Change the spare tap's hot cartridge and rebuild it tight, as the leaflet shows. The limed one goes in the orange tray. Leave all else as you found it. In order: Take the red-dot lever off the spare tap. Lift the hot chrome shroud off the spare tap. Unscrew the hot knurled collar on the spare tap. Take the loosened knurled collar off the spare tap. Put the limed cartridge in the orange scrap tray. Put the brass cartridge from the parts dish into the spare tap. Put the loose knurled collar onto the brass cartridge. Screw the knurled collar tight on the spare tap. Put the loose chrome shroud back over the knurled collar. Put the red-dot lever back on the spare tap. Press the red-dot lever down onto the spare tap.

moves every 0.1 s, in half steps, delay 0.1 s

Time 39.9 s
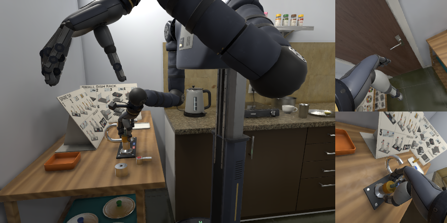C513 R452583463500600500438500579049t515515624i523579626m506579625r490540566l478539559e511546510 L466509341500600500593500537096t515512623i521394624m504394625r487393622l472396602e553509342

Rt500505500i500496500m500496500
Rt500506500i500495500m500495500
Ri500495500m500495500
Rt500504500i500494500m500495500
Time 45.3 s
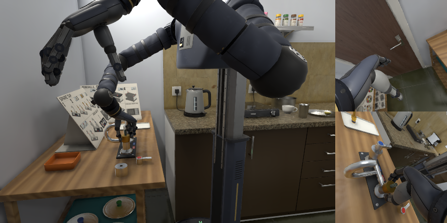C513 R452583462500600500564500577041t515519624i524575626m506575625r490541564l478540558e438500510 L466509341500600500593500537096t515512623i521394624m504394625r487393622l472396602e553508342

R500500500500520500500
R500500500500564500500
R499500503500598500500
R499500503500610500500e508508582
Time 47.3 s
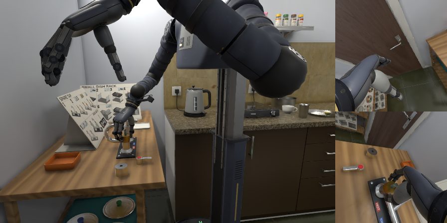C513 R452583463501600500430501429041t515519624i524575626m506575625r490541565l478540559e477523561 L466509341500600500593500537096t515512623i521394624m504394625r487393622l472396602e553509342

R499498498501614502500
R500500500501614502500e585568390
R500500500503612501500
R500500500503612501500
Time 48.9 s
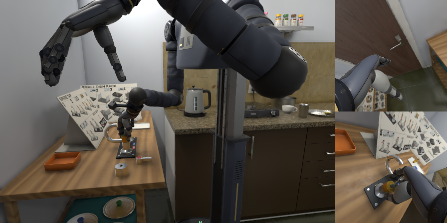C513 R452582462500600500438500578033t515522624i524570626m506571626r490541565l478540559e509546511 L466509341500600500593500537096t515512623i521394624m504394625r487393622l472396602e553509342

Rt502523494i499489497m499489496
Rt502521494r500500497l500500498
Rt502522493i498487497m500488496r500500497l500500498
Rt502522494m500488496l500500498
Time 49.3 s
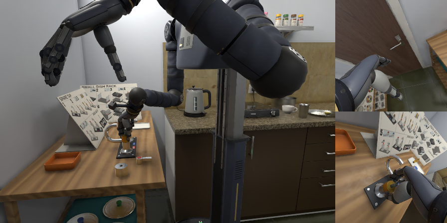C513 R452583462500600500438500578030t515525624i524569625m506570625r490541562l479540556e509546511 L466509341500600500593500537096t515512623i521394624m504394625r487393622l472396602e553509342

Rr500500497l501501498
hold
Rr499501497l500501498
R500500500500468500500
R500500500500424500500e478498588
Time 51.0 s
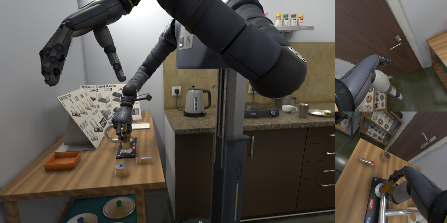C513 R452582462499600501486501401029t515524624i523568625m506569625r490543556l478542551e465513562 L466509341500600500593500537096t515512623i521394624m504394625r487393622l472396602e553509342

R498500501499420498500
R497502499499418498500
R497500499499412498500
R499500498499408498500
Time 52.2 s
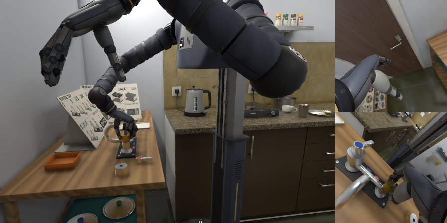C513 R452582463500600499590500544030t516524624i524568625m506568625r490543556l478542551e439502521 L466509341500600500593500537096t515512623i521394624m504394625r487393622l472396602e553508342

R501500497503428501500t500507498i500497499m500497499
R501500497503470501500t500499500i500501500m500501500
Rt500498500i500502500m500502500
Rt499497500i500502500m500503500
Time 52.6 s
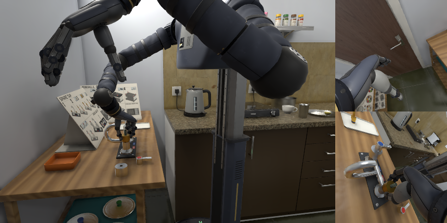C513 R452582462500600500564500577033t516523624i524570625m506570625r490543556l478542551e438500510 L466509341500600500593500537096t515512623i521394624m504394625r487393622l472396602e553509342

R500500500500500500500t500496500i500503500m500503500
R502500499t500496500i500503500m500503500r500498503l500499501
Rt500498500r500498506l501498505e497494499
Rt499500500r500498506l500498504
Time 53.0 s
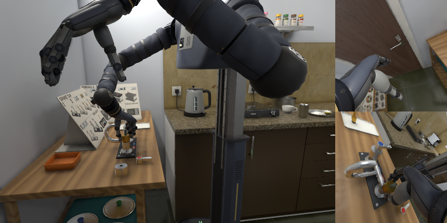C513 R452582462500600500564500577040t516518624i524574626m506574625r490541558l478541551e438500510 L466509341500600500593500537096t515512623i521394624m504394625r487393622l472396602e553509342

Rr500500503l500499505
Rr500500502l500499504
Rr500500502l501499504
R500500500r500499503l501500502
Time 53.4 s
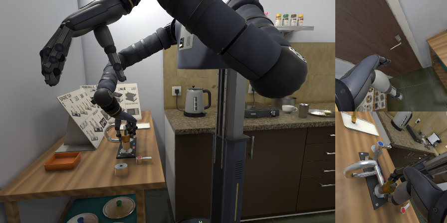C513 R452582462500600500564500577041t515519624i524574626m506574625r490541563l478539558e437499509 L466509341500600500593500537096t515512623i521394624m504394625r487393622l472396602e553509342

R500500500500504500500r500500502
R500500500500540500500r500500502
R500500500500584500500
R499502503500608500500e509512579
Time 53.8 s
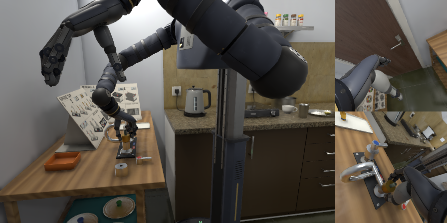C513 R452582462500600500578500563041t515519624i524574626m506574625r490540566l479539559e438500511 L466509341500600500593500537096t515512623i521394624m504394625r487393622l472396602e553509342

R500502504498612501500
R499500503498612501500
R501498502500612500500e522502600
R502498499500612500500
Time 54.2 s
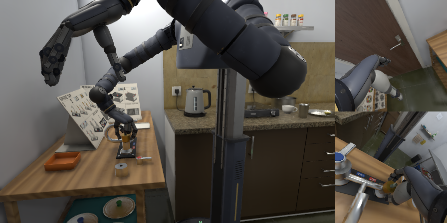C513 R452582462500600501599500487041t515519624i524574626m506574625r490540566l479539559e440502529 L466509341500600500593500537096t515512623i521394624m504394625r487393622l472396602e553509342

R502500499498612501500
R501500502498604501500e533492586
R501500502498596501500
R503500501498590501500e536500561
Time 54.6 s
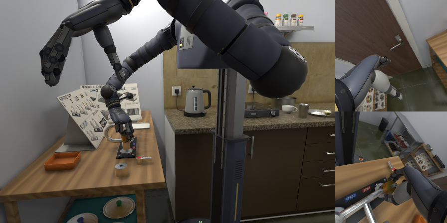C513 R452582463500600501561501421041t515519624i524574626m506574625r490540566l479539559e446502548 L466509341500600500593500537096t515512623i521394624m504394625r487393622l472396602e553509342

R504500498498588501500e555528556
R503498497498586501500e580556552
R502498499498586501500
R501500502499586503500e587566525
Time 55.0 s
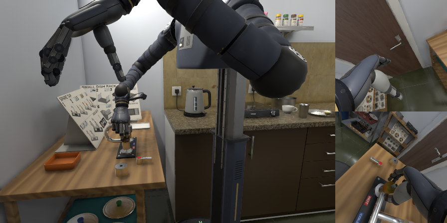C513 R452582462501600501502501400041t515519624i524574626m506574625r490540566l479539559e457507560 L466509341500600500593500537096t515512623i521394624m504394625r487393622l472396602e553508342

R500500500499590503500
R499500498501600502500
R499498498501608502500
R499498498502612504500
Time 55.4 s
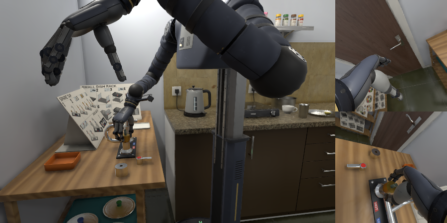C513 R452582462501600500438501422041t515519624i524574626m506574625r490540566l479539559e476522562 L466509341500600500593500537096t515512623i521394624m504394625r487393622l472396602e553509342

R500500500502614504500e604584413
R500500500501614502500
R500500500503614501500
R502500499503614501500e566546368
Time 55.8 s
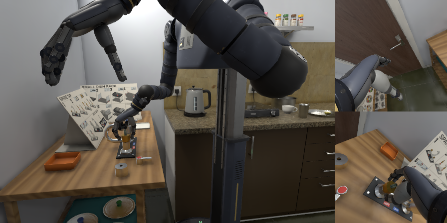C513 R452582462501600499400501492041t515519624i524574626m506574625r490540566l479539559e497539546 L466509341500600500593500537096t515512623i521394624m504394625r487393622l472396602e553509342

R502500499503612501500
R501498497503612501500
R504498498502600499500e526504379
R504498498502558499500
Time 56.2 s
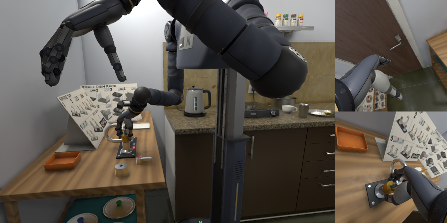C513 R452582462500600499426501567041t515519624i524574626m506574625r490540566l479539559e510546519 L466509341500600500593500537096t515512623i521394624m504394625r487393622l472396602e553509342

R500500500503520501500
hold
Rt500505500i500494500m501495500
hold
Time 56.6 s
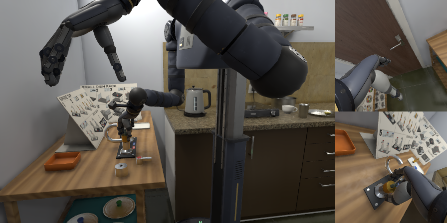C513 R452582463499600500438500579040t515519624i524574626m506574625r490540566l479539559e511545510 L466509341500600500593500537096t515512623i521394624m504394625r487393622l472396602e553509342

Rt500505500i500494500m500495500
Rt500499500i499499500m500495500
Rt500505499i499496499m500497499
Rt501514497i499492498m500493497r500500497l500500498
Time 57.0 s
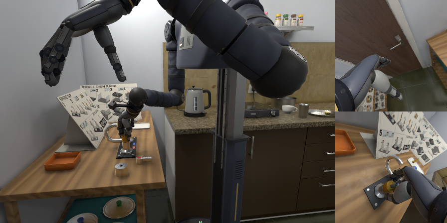C513 R452582463500600500438500579033t515522625i524570626m506570626r490540566l479539559e511545510 L466509341500600500593500537096t515512623i521394624m504394625r487393622l472396602e553509342

Rt502523494i499488497m499490496
Rr500500497l501500497
Rt502523493i498487496m500489496r500500497
Rt502522494i498487497r500500497l501501498
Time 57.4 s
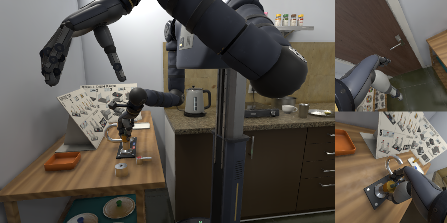C513 R452582462500600500438500579029t515525624i524569625m506569625r490540563l479539556e511545510 L466509341500600500593500537096t515512623i521394624m504394625r487393622l472396602e553509342

Rr500500497l500500498
Rr500500497l500500498
hold
R500498500499486498500r500501498l500501498
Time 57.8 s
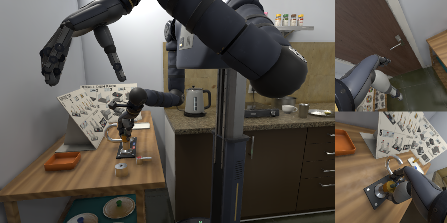C513 R452582463500600500438500579029t515524624i524568626m506569625r491540559l479540554e511545510 L466509341500600500593500537096t515512623i521394624m504394625r487393622l472396602e553509342

R500498500499446498500
R500500500500408500500
R500500500500390500500r499501499l500501499e461486629
R500498500500388500500
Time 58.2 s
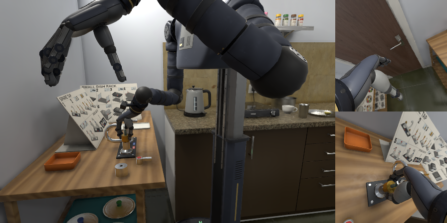C513 R452582462500600500410500543029t515525624i524568626m506569625r491541558l479541552e509545522 L466509341500600500593500537096t515512623i521394624m504394625r487393622l472396602e553509342

R500500500500388500500e433458630
R499500498498388501500r500501499
R500498500497388499500
R500498500499390498500
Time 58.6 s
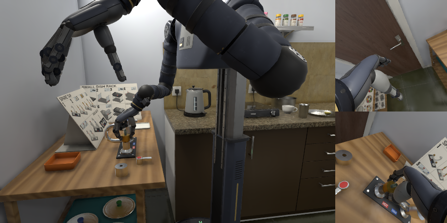C513 R452582462499600501407500462029t514524624i524568626m506569625r490542556l478542551e495537548 L466509341500600500593500537096t515512623i521394624m504394625r487393622l472396602e553509342

R502500499499390498500e392412567
R502500499499390498500
R500500500498398496500
R500500500498408496500
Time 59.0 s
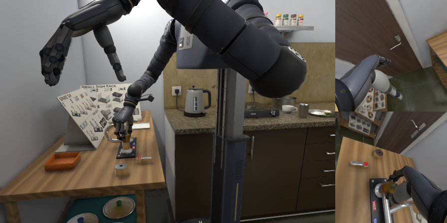C513 R452582462499600501463501407029t514524624i524568626m506569625r490542556l478542551e474520562 L466509341500600500593500537096t515512623i521394624m504394625r487393622l472396602e553509342

R500500500499414498500
R500500500499416498500
R500500500499416498500
R500500500499412498500
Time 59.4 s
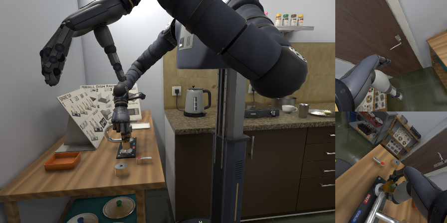C513 R452582463500600501525501403029t515524624i524568626m506569625r490542556l478542551e456506559 L466509341500600500593500537096t515512623i521394624m504394625r487393622l472396602e553509342

R500500500500406500500
R500500500500398500500
R502500499499390498500e459502411
R501500497501388497500
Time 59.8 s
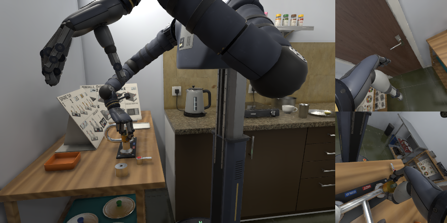C513 R452582463499600500582500442029t515524624i524568626m506568625r490542556l478542551e448505547 L466509341500600500593500537096t515512623i521394624m504394625r487393622l472396602e553509342

R501500497502388499500
R502500499502386499500
R502500499500386500500e479490402
R501500497501386502500e480478406
